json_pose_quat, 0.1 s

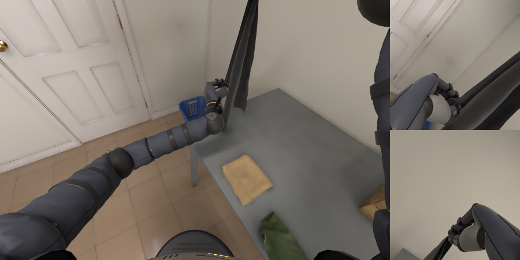R 680 -160 548, 37 -54 -75, 43 -62 66, 0, tips 14 40 125, 20 50 126, 4 49 126, -13 47 122, -28 49 109. L 672 -123 244, 71 -70 -11, -71 -70 -12, 0, tips 15 -44 122, 21 -55 125, 4 -55 124, -13 -51 122, -28 -53 109. Base. Head 0 50. Camera 127 0 602, 64 0 -77, 0 -100 0
{"right": {"position": [0.680, -0.160, 0.548], "rotation": [0.334, 0.895, 0.277, 0.105], "gripper": 0.000, "thumb": [0.014, 0.040, 0.125], "index": [0.020, 0.050, 0.126], "middle": [0.004, 0.049, 0.126], "ring": [-0.013, 0.047, 0.122], "little": [-0.028, 0.049, 0.109]}, "left": {"position": [0.672, -0.123, 0.244], "rotation": [0.215, 0.668, -0.326, 0.633], "gripper": 0.000, "thumb": [0.015, -0.044, 0.122], "index": [0.021, -0.055, 0.125], "middle": [0.004, -0.055, 0.124], "ring": [-0.013, -0.051, 0.122], "little": [-0.028, -0.053, 0.109]}, "base": [0.000, 0.000, 0.000], "head": [0.001, 0.873]}

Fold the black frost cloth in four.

{"right": {"position": [0.680, -0.160, 0.549], "thumb": [0.017, 0.059, 0.118], "index": [0.020, 0.039, 0.121], "middle": [0.005, 0.044, 0.123], "little": [-0.027, 0.050, 0.109]}, "left": {"position": [0.673, -0.123, 0.245], "thumb": [0.017, -0.053, 0.118], "index": [0.020, -0.048, 0.122], "middle": [0.004, -0.053, 0.123]}}
